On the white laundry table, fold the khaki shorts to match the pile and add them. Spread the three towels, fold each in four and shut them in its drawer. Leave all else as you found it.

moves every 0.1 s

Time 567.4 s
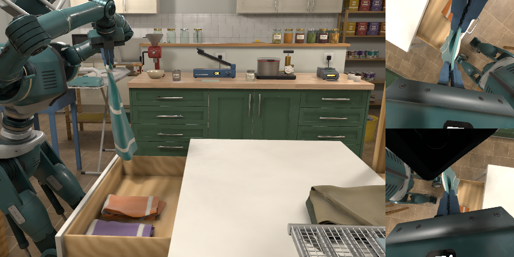C516 R421533574494585552595489529003e392507481 L415537593514599491405511471007e416506669

B453501500
B464500500
B480500500
hold
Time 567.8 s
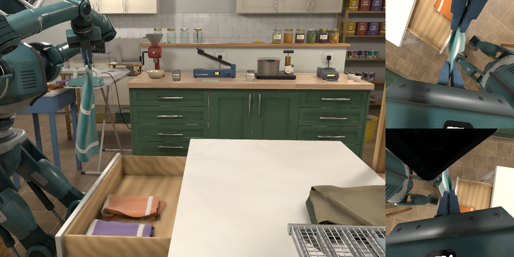C516 R404532575494585552595489529003e375507482 L398537594514599491405511471007e399506670

hold
hold
hold
hold
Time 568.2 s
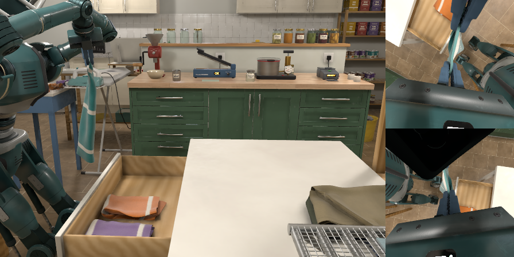C516 R406533575494585552595489529003e376507482 L400537594514599491405511471007e400506670

hold
hold
hold
hold
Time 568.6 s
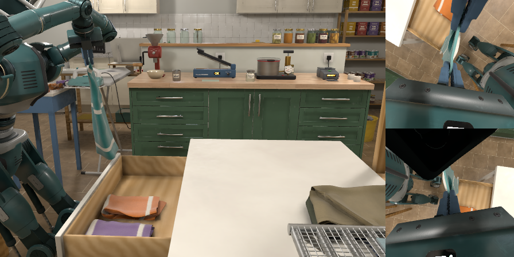C516 R405533575494585552595489529003e376507483 L399537594514599491405511471007e400506670

hold
hold
hold
hold
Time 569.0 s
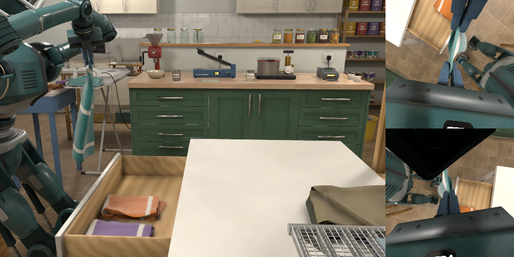C516 R405533575494585552595489529003e376507483 L399537594514599491405511471007e400506670

hold
hold
hold
hold
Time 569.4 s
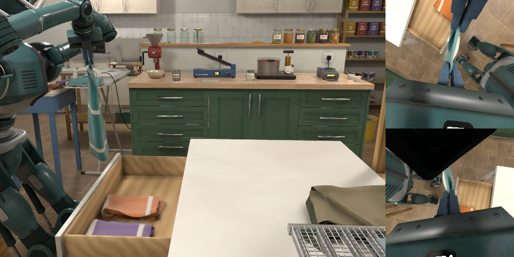C516 R405533575494585552595489529003e376507483 L399537594514599491405511471007e400506670

hold
hold
hold
hold
